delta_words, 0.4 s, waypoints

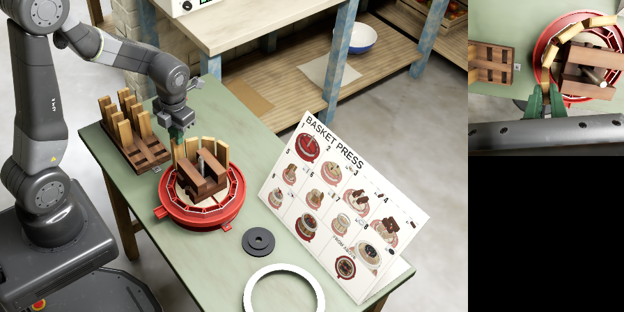R -144 1010 958, 0 100 0, 77 0 -64, 11. Base. Camera 1210, 1 75 66, 100 -1 0

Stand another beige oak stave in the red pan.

R down 8 away 1 tipaway 0 close 11 B500500500
